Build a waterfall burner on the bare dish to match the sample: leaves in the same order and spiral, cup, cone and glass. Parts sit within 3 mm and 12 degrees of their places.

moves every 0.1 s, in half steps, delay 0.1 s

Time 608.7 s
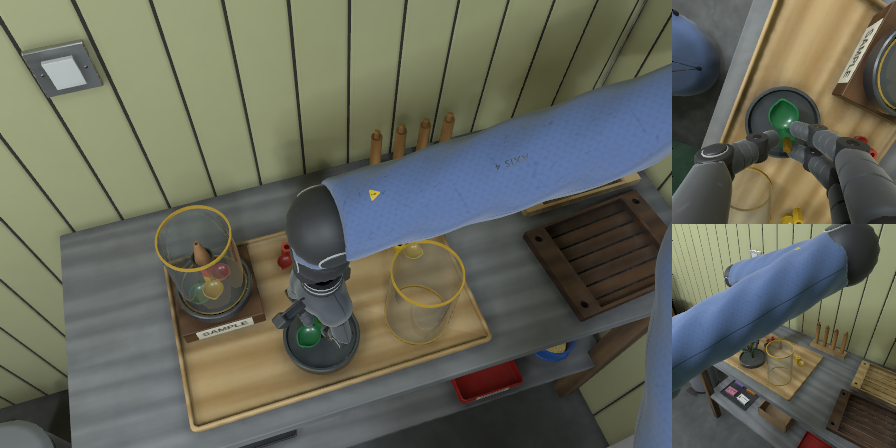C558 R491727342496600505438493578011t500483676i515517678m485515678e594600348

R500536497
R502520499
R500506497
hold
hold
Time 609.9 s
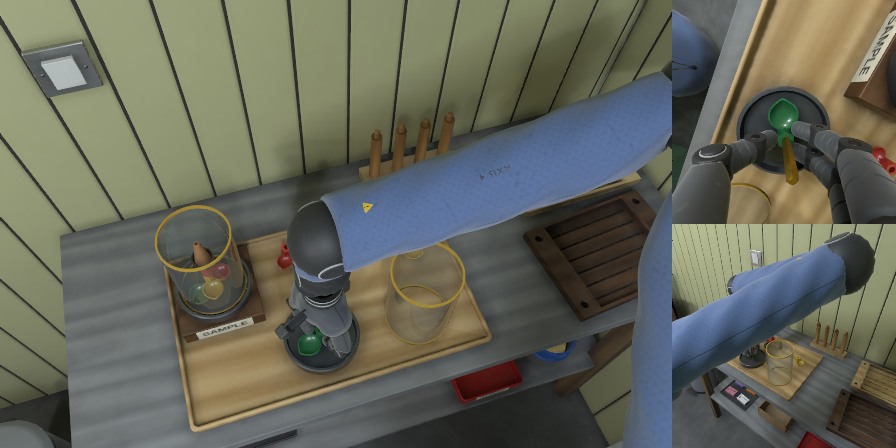C558 R490732343496600506438493578018t500479676i515520678m485518677e593602348

R502428499500492500500
R504406505499476498500
R507396512499458498500
R513402530498444497500m500501501
R519418548498436497500
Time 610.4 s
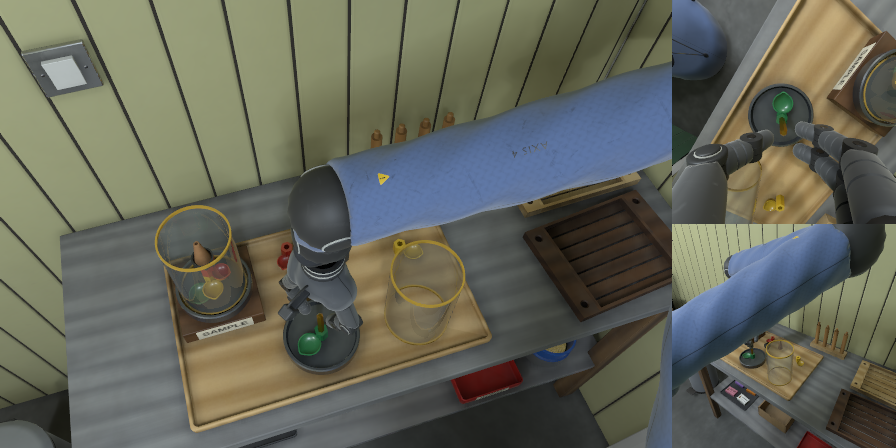C558 R492708347495600504415494553026t500475676i515524678m485524678e599588340

R527456568498432497500e517462472
R535490582498430497500e508474481
R544516587498428497500e500486490
R550526585499428496500
R558528579500426497500
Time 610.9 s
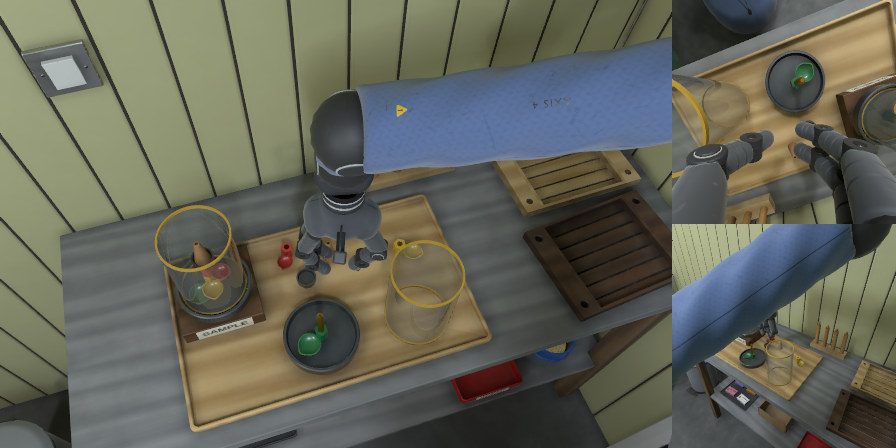C558 R501708367497600499400497499026t500475676i515524678m485524678e601580335

R568528572503426498500
R577528564503428498500
R581530556503430498500
R580534549503442498500e500486490
R573540542503456498500
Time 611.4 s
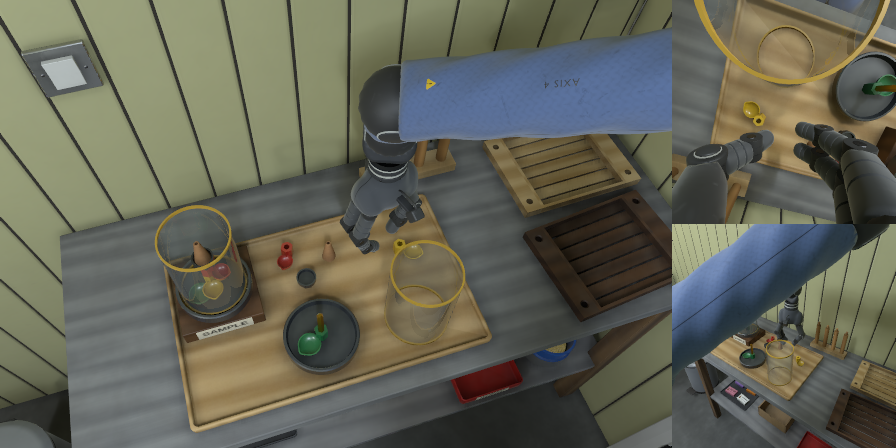C558 R522718385500600499422500438026t500475676i515524678m485524678e603576331

R552544528502476499500
R532544516502488499500
R515532506
R504518499
hold
